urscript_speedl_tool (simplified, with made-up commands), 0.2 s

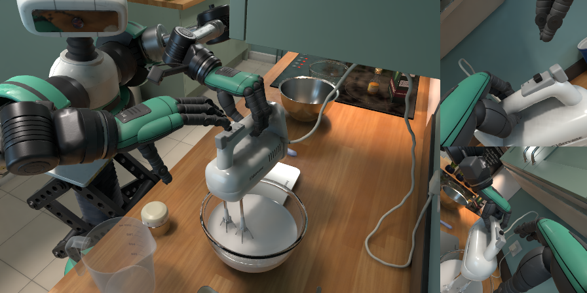R -46 311 408, 53 81 25, 62 -57 54, 96, tips 15 -13 123, 21 106 124, 4 106 125, -13 107 122, -28 104 102. L 66 357 520, 42 86 -29, -72 51 48, 0, tips 15 -39 121, 23 -53 122, 7 -49 122, -10 -43 56, -22 -42 51. Base. Camera 632, 0 61 80, 100 0 0

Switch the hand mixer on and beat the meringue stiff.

right: speedl(in_tool([0.000, 0.000, 0.000, 0.00, 0.00, 0.00]), a=5)
right: rq_move(0)
right: set_thumb([0.000, 0.000, 0.000])
right: set_index([0.000, 0.000, 0.000])
right: set_middle([0.000, 0.000, 0.000])
right: set_ring([0.000, 0.000, 0.000])
right: set_little([0.000, 0.000, 0.000])
left: speedl(in_tool([0.000, 0.000, 0.000, 0.00, 0.00, 0.00]), a=5)
left: rq_move(255)
left: set_thumb([0.000, 0.000, 0.000])
left: set_index([0.000, 0.000, 0.000])
left: set_middle([0.000, 0.000, 0.000])
left: set_ring([0.000, 0.000, 0.000])
left: set_little([0.000, 0.000, 0.000])
set_base([0.000, 0.000, 0.00])
